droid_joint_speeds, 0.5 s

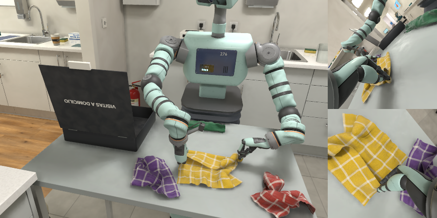R joints 74 21 -54 48 114 -118 80, 530 -81 28, -76 7 -64, 64 0 -76, 0, tips 8 36 105, 14 42 105, 5 39 53. L joints 31 26 -8 89 113 -97 -33, 486 128 27, 4 -38 -92, -10 92 -38, 0, tips 9 -43 103, 19 -35 103, 5 -38 54. Torso joints 251. Base. Camera 1310 -8 598, -89 -18 -43, -20 98 1

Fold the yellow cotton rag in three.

[0.00, 0.00, 0.00, 0.00, 0.00, 0.00, 0.00, 1.00, 0.000, 0.000, 0.000, 0.000, 0.000, 0.000, 0.000, 0.000, 0.000, -0.05, -0.09, 0.17, -0.32, 0.47, -0.10, -0.43, 1.00, 0.000, 0.000, 0.000, 0.000, 0.000, 0.000, 0.000, 0.000, 0.000, 0.000, 0.000, 0.000, 0.000]
